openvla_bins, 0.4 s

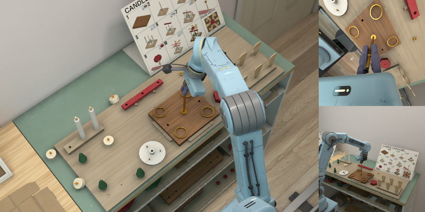R 86 -58 1483, -31 59 74, -28 -80 53, 6. Base. Camera 1400, -5 -54 -84

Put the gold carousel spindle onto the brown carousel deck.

128 130 128 128 128 128 1 128 128 128
